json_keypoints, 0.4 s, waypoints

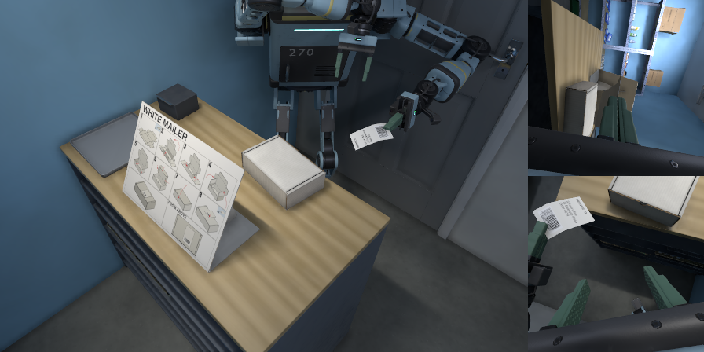R 375 84 249, 42 -14 -89, -28 -96 2, 76. L 548 178 172, 71 -70 -10, 0 -14 99, 0. Base. Camera 1413 -184 836, -71 -1 -71, 0 100 -2
{"right": {"points": [323.7, 100.4, 356.7, 388.3, 129.6, 248.6, 361.1, 37.5, 250.1]}, "left": {"points": [463.6, 262.0, 183.4, 548.5, 176.5, 181.7, 548.4, 179.3, 161.5]}, "base": [0.0, 0.0, 0.000]}

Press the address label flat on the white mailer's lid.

{"right": {"points": [339.6, 79.8, 353.3, 401.2, 107.7, 244.5, 378.0, 20.8, 246.2]}, "left": {"points": [463.6, 262.0, 183.4, 548.5, 176.5, 181.7, 548.4, 179.3, 161.7]}, "base": [-0.1, 0.0, 0.000]}
